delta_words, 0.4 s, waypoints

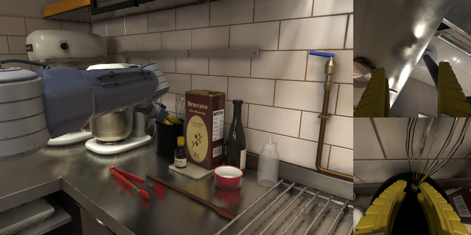R -6 334 1204, 66 58 48, 59 0 -81, 28. L -672 169 795, 0 100 0, 98 0 -20, 110. Camera 453, 0 24 97, 100 1 0

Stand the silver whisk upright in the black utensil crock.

R left 10 up 15 near 5 tipaway 0 close 1 L right 0 tipaway 0
